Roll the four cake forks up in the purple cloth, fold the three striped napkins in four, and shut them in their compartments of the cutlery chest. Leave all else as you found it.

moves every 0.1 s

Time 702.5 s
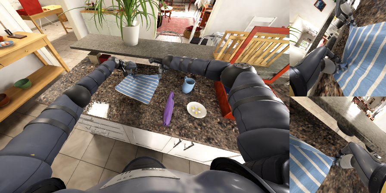C552 R531627405490599502515499599000t516538626i524551626m507549626r490543556l478542551e585559320 L481628411509595529420524445000t513465625i523454624m508449627r490457556l478458551e434577311 E494552

R511501503 L509501501
R508501502 L507501501
R506500502 L505500501
L503500500
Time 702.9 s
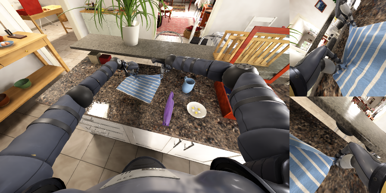C552 R535627406490599502515499599000t516538626i524551626m507549626r490543556l478542551e586560319 L484628411509595530420525446000t513465625i523454624m508449627r490457556l478458551e436577311 E494552

hold
hold
hold
hold
R499497497500501500500 L499497498501501500500
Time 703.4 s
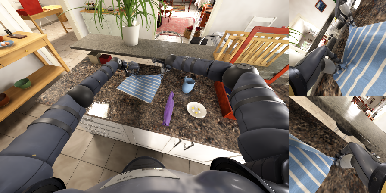C552 R535627406490599502515499599000t516538626i524551626m507549626r490543556l478542551e586560319 L484628411509595530420525446000t513465625i523454624m508449627r490457556l478458551e436577311 E494552

R497494493500502499500 L497495496
R495489490499502497500 L495492494502502501500
R493487487499502496500 L494491493503503501500e478498497
R493486486499503496500e499487501 L494490491503503501500e477499497
